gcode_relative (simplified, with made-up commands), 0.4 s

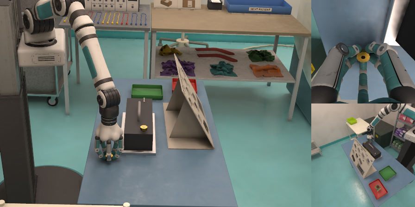R 324 -548 837, 0 0 -100, 50 -87 0, 24, tips 0 -19 148, 19 -6 148, 12 16 149, -12 16 149, -19 -6 148. Base. Camera 204 -1991 1802, 18 87 -45, 98 -18 4

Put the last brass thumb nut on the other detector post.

G91 G1 X1.3 Y-0.1 Z21.1 A0.1 B0.0 C1.0 S7.7
M100 (thumb) 0.0 6.2 -3.4
M100 (index) -9.0 3.3 -4.4
M100 (middle) -2.4 -3.6 -4.3
M100 (ring) 5.6 -8.6 -5.3
M100 (little) 7.7 2.2 -4.8
